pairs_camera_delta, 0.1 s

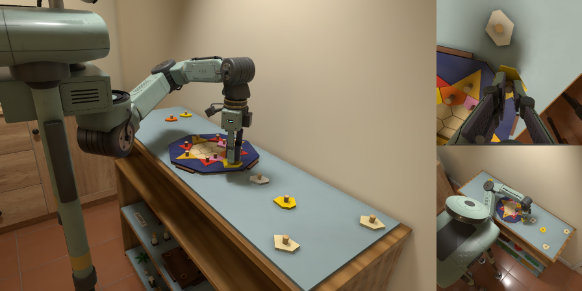R 40 30 851, -4 91 41, -34 37 -87, 11. Base. Camera 457, 5 -91 -41

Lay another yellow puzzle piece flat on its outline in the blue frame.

position x=-26 y=-16 z=+32 rotation rx=-0.7 ry=+16.8 rz=+8.2 grip=-11 | base forward=+0 left=+0 turn_left=+0.0
